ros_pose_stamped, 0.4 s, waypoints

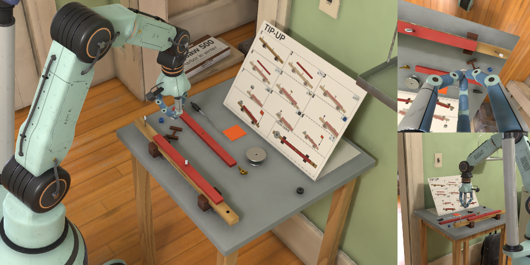R 371 232 133, 1 0 -100, -1 100 0, 6, tips 0 -11 147, 11 6 147, -10 5 147. Base. Camera 1 -1025 1274, 24 69 -68, 94 -33 0
pose: {position: {x: 0.3706, y: 0.2316, z: 0.1333}, orientation: {x: -0.006, y: 1.000, z: 0.002, w: 0.003}}
gripper: {position: 0.0063}
thumb: {thumb_x: 0.0000, thumb_y: -0.0106, thumb_z: 0.1467}
index: {index_x: 0.0107, index_y: 0.0057, index_z: 0.1473}
middle: {middle_x: -0.0095, middle_y: 0.0051, middle_z: 0.1471}
base: {forward: 0.0000, left: 0.0000, turn_left: 0.000}

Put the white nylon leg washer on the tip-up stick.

pose: {position: {x: 0.3677, y: 0.0951, z: 0.1325}, orientation: {x: -0.006, y: 1.000, z: 0.000, w: 0.001}}
gripper: {position: 0.0000}
thumb: {thumb_x: 0.0000, thumb_y: -0.0073, thumb_z: 0.1451}
index: {index_x: 0.0057, index_y: 0.0028, index_z: 0.1445}
middle: {middle_x: -0.0046, middle_y: 0.0031, middle_z: 0.1445}
